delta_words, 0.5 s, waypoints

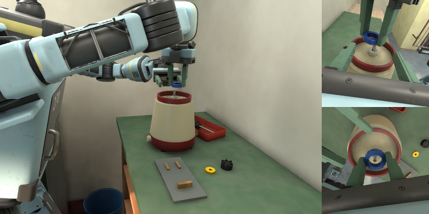R 64 163 814, 1 100 0, 91 -1 -42, 39. L 45 175 862, 18 17 -97, -98 2 -18, 75. Base. Camera 399, 1 30 95, 100 -3 0

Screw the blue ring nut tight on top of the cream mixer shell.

R left 4 down 3 ccw 1 tipleft 1 close 10 L right 1 down 4 near 5 B500500500
